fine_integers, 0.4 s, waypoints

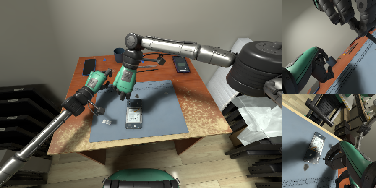R 459 62 842, 18 17 -97, -96 25 -14, 1, tips 13 35 124, 21 50 123, 4 52 123, -9 33 67, -19 34 62. L 574 161 824, 74 -24 -63, -53 37 -76, 11, tips 17 -29 106, 18 -65 108, 7 -44 74, -10 -40 66, -21 -39 60. Base. Head 0 44. Camera 148 0 1259, 60 0 -80, 0 -100 0
45852,6225,84243,-17800,22785,308,56,1318,3533,12443,2096,4971,12274,413,5207,12310,-871,3283,6719,-1947,3381,6220,57416,16139,82440,-12324,20818,-8623,1061,1738,-2859,10626,1781,-6477,10775,654,-4363,7403,-957,-4004,6592,-2086,-3923,5967,0,0,0,25,7664

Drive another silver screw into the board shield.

45837,6330,84187,-16241,23914,73,0,1223,3841,12368,2092,4904,12264,444,4997,12247,-875,3195,6782,-1897,3340,6252,57470,16125,82450,-12439,20849,-8690,1114,1728,-2803,10649,1800,-6473,10777,654,-4367,7417,-962,-3998,6584,-2061,-3925,5979,-7,3,1,38,7662
